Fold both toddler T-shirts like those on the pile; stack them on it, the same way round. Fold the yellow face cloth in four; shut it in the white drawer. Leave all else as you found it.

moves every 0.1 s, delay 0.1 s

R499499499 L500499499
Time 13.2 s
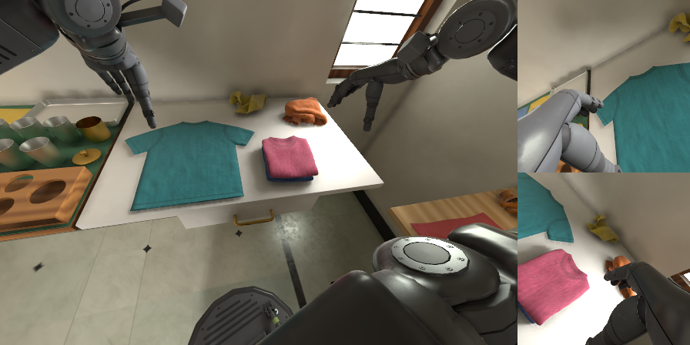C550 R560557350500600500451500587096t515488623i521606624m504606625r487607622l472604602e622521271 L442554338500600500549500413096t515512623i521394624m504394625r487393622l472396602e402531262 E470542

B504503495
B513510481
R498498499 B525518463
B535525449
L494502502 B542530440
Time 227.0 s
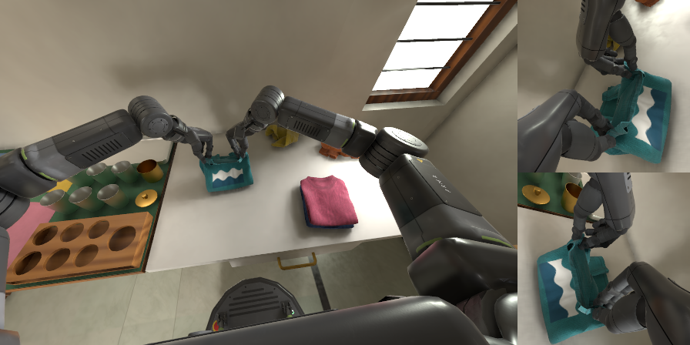C550 R483606360506600496415507553000t516539625i522552626m505549626r487547622l472548609e573567320 L454605354497600495447494415000t516462625i522447626m509448626r487453622l473451610e385560283 E492548

R501499498 L501499498
hold
hold
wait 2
L500499499499500500500
hold
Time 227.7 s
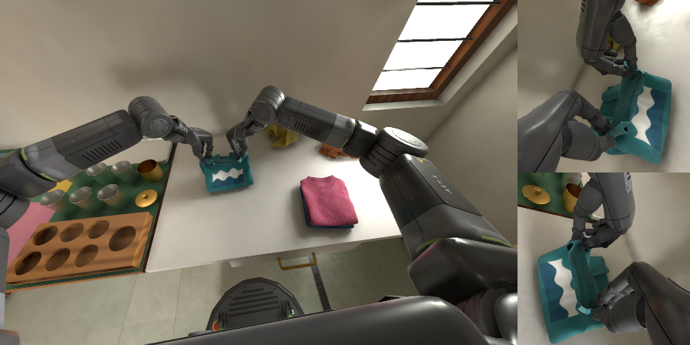C550 R483606360506600496415507553000t516539625i522552626m505549626r487547622l472548609e573567319 L454606354497600494447493415000t516462625i522447626m509448626r487453622l473451610e385561283 E492548

hold
hold
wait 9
R499500505500500499500 L499501505500500501500
R498503511 L498504511499499501500
R496506519499501498500 L496508518498499501500
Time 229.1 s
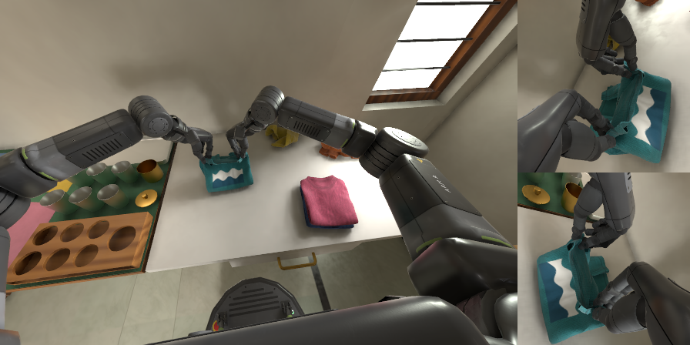C550 R482606361506600496415507553000t516539625i522552626m505549626r487547622l472548609e571567320 L453606355496600494448492415000t516462625i522447626m509448626r487453622l473451610e386561284 E492548

R495510523498502498500 L495510523498499502500
R494512525498502497500 L495512524498499502500
R495513523 L495514522498498502500
R495513521500501498500 L495516520498498502500e515503511
R496515519500501498500 L495517519e515503511
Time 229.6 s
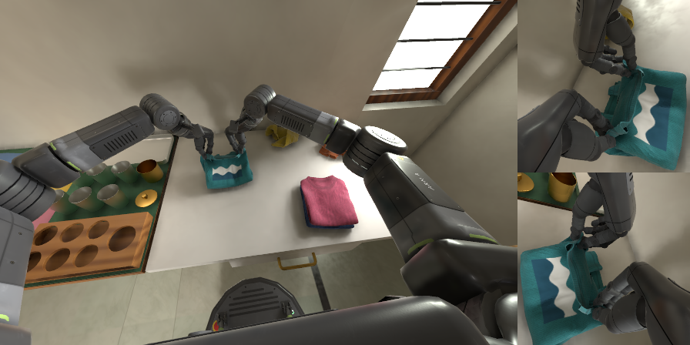C550 R480612372510599493417512554000t516539625i522552626m505549626r487547622l472548609e560568321 L451612366494599489450487414000t516463625i522447626m509448626r487453622l473451610e393563290 E492548

R497517518500501499500 L496517517
R497520517 L496520515501500500500
R497522515501501502500 L496521514502500499500
R498522513502500502500 L496522512
R499519510 L498519509502500499500
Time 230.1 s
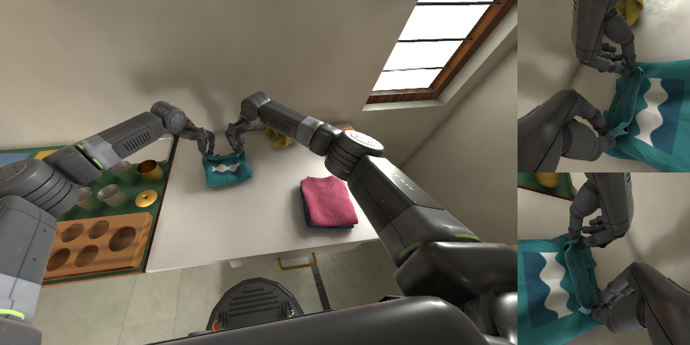C550 R478623381510599492418512555000t516539625i522552626m505549626r487547622l472548609e551572321 L448623374494599489450488414000t516463625i522447626m509448626r487453622l473451610e399568293 E492548

R500515507 L499515505
R500508502 L499507502
L500502500
R501499499
hold
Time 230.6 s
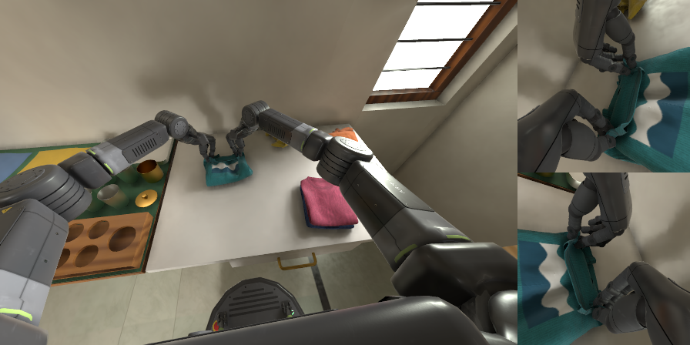C550 R477628384509599494417511555000t516539625i522552626m505549626r487547622l472548609e549574320 L448628377495599491450489414000t516463625i522447626m509448626r487453622l473451610e400570293 E492548

hold
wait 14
R502494496 L501494496
R502489492 L502489493
R504483487e518492502 L503483489
R505480483 L504480485
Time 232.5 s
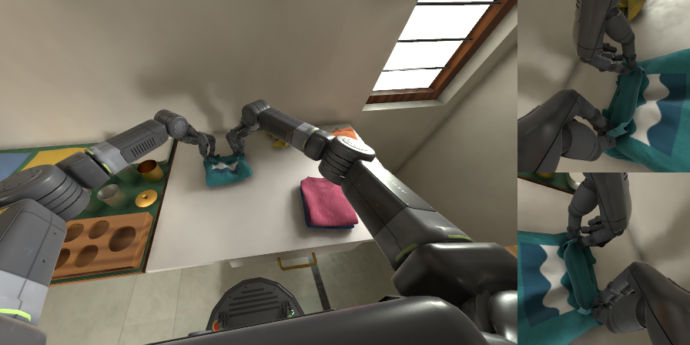C550 R478626382509599494417511555000t516539625i522552626m505549626r487547622l472548609e552572320 L448626375495599491450489414000t516463625i522447626m509448626r487453622l473451610e398569292 E492548

R506478480 L504478483
R506480479 L504479482
R506481479500500501500 L505481481e489489494
R506482479 L505482480
R506483476 L506484478
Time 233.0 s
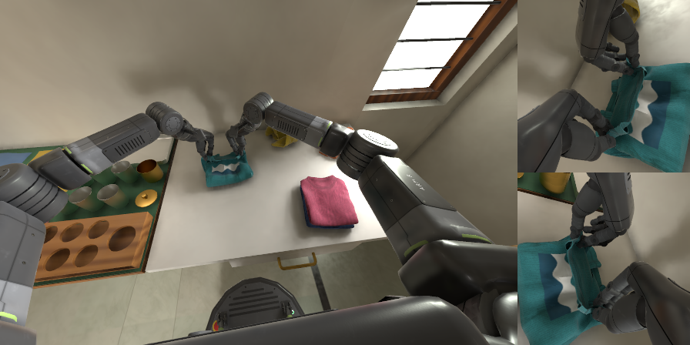C550 R480616373508599494417510555000t516539625i522552626m505549626r487547622l472548609e563569321 L450616367495599491450490414000t516462625i522447626m509448626r487453622l473451610e392564288 E492548

R506485473 L506485476
R507486471 L506486473
R507488472 L507487473
R505492479 L505492479
R503498488499500499500 L503498489499500501500
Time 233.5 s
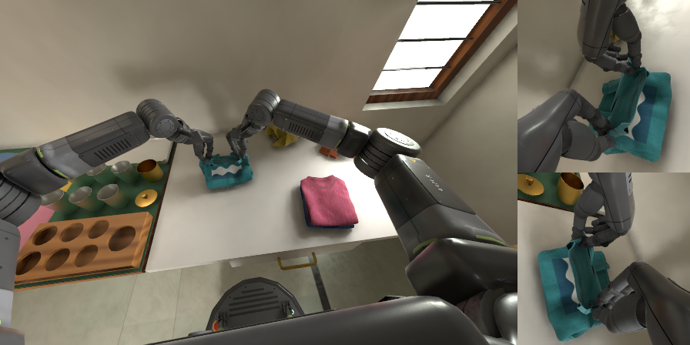C550 R483609360508600495417510555000t516539625i522552626m505549626r487547622l472548609e572568320 L453609355495599491450490414000t516463625i522447626m509448626r487453622l473451610e386561284 E492548

R501510498498500498500 L500510499498500501500
R499521506498500498500 L499521506498500501500
R497527510499500498500 L498527510498500501500
R497526512e489508500 L497526511
R497524513500500499500e488507500 L497524512499500501500
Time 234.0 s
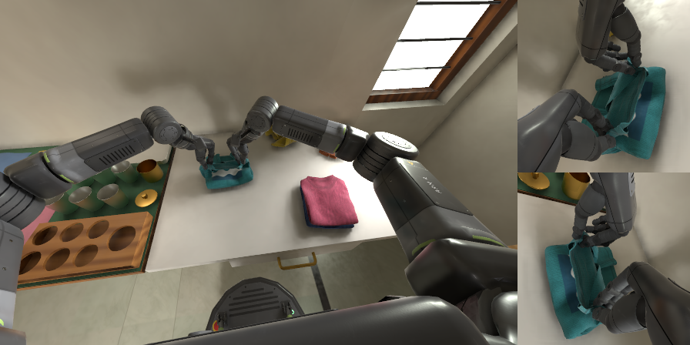C550 R482617361511599492418514555000t516539625i522552626m505549626r487547622l472548609e568572319 L452617356493599488450487414000t516463625i522447626m509448626r487453622l473451610e389565285 E492548

R497521514e487507500 L497521512
R498517512 L497516511
R499511510 L497511508
R500505505 L499505505
R500501501
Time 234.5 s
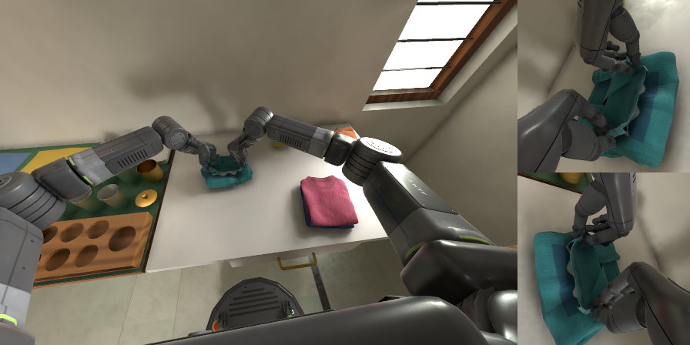C550 R481627368512599492418514555000t516539625i522552626m505549626r487547622l472548609e564574319 L451627362493599487450486414000t516463625i522447626m509448626r487453622l473451610e392569287 E492548

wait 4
L500499499
hold
R501499499501500501500t505541477i496475487m500488493r500502500l500502500 L500499499501499499500t505458476i496525488m496512493r500499500l499499500
R501498499502501503500t502522489i499492496m499500497r500508500l498509501 L500499499503499498500t502476489i498510495m496502497r500492500l499495500
R501498499502501503500t499496498i499510499m499516500r499518500l499519501 L500498499503499498500t499503498i499490500m498488500r499482501l498481501
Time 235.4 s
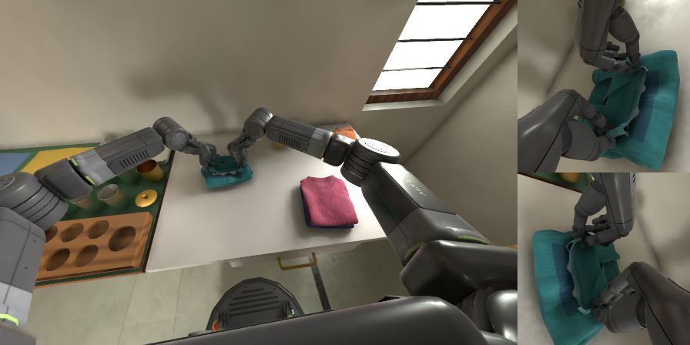C550 R481627368511599493418513555000t516539625i522552626m506550626r487548622l472549609e564575319 L451627362494599488451487414000t516462625i522447627m504449625r487453622l472450610e391569287 E492548

Rt499484500i499517500m498520500r499520500l500521500 L501498499t499515500i499484500m501481501r500482500l500479500
R501499499t499480501i498518499m499519500r501515500l501514499 L501498499t499518500i499480499m501483500r501488499
Rm500510499r501509500l502508499 Li499488499m500489500r501491499l502492499
R501499500501501502500t500495500i500504499m500503499 L501499499502499499500t500505500i500496499m500496500
R501499500503503505500m500499500 L501498500506498498500i500502499e494500495
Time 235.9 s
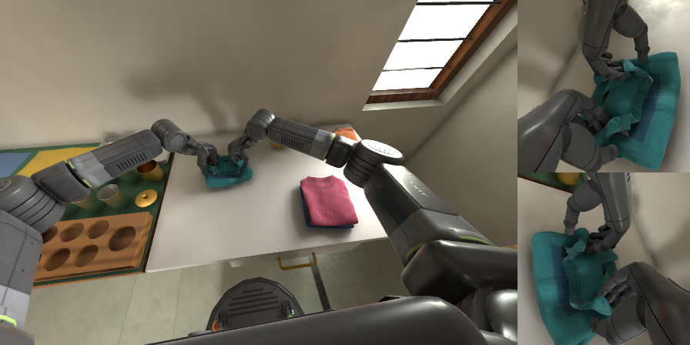C550 R481627368508599494418510556035t515522624i520572625m504571625r488569622l472571609e566575319 L451627362495599491451489413034t515478624i521427626m504429625r488432622l472428610e391570286 E492548

R501498502505504506500l500501500 L500498502507497497500i500502500m500501500
R501498507505506506500 L500498507507496497500t500499500
R500498514504507505500 L500499514506496497500
R498499520504507505500i500501500r500499500l500499500 L499499520505496497500
R497499522503507504500t500506499i500498500m500499500r500495500l500495500 L499499523505497497500
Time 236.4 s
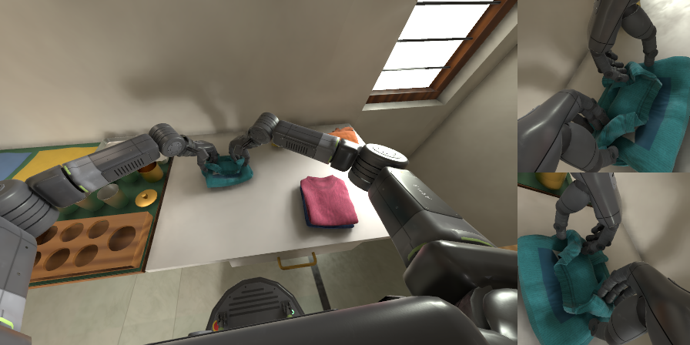C550 R481626373499600501423499564033t515523624i521571625m504570625r488571622l473573609e568578318 L451626367500600501456501410032t515477624i521430625m504430625r487429622l473428609e390571285 E492548

R498499522503506503500t500511498i500496499m500497499 L498498522504497498500
R498499522503505503500t501514497i500494499 L498498521504497499500
R497499523503504502500t500496501i500501501m500501500r500504500l500504500 L497499523
R497499524502504501500t499491502i500503501 L497500523502498499500
R497499524501503501500 L496499523
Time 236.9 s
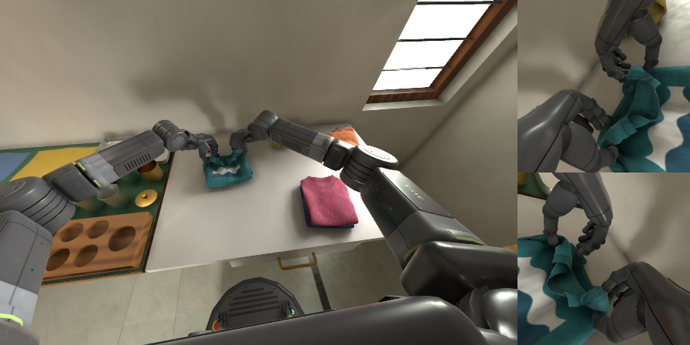C550 R479627384494600506429492570023t516531623i521568625m504568625r488568622l472570609e561578319 L449627379503600507460507408032t515477624i521430625m504430625r487429622l473428609e395573289 E492548

R498500522501503501500e481494503 L496499521502499500500
R498499517502503501500t500499500 L497499516502499500500
R500497511 L498498511
R501496504 L498496505
R502492501500500500500 L498491502
